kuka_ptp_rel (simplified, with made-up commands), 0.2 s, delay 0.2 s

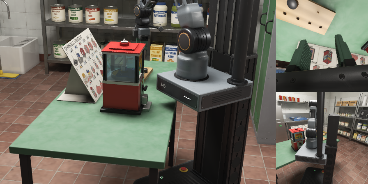R joints 88 19 116 0 45 -75, 73 -397 195, 1 1 -100, 24 97 1, 48. Torso joints 491. Base. Camera 1156 1261 718, -50 -78 -37, -84 53 2

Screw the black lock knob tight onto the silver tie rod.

PTP_REL {A1 2.68, A2 8.10, A3 -5.11, A4 0.59, A5 -3.03, A6 -6.84}
